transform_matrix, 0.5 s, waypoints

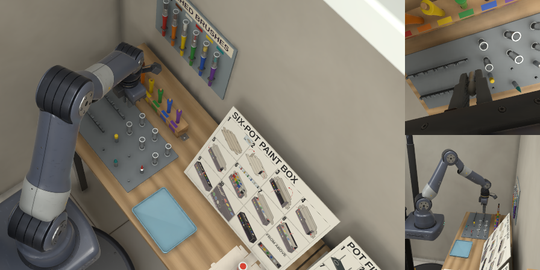R 479 191 140, -1 0 -100, -3 -100 0, 12. Base. Camera 8 -443 1509, 37 27 -89, 74 -66 11
matrix: 1.000 -0.028 -0.007 0.479 -0.028 -1.000 0.002 0.191 -0.007 -0.002 -1.000 0.140; gripper: 0.012
base: 0.000 0.000 0.000

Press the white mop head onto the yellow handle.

matrix: 1.000 -0.028 -0.002 0.577 -0.028 -1.000 0.003 0.214 -0.002 -0.003 -1.000 0.167; gripper: 0.000
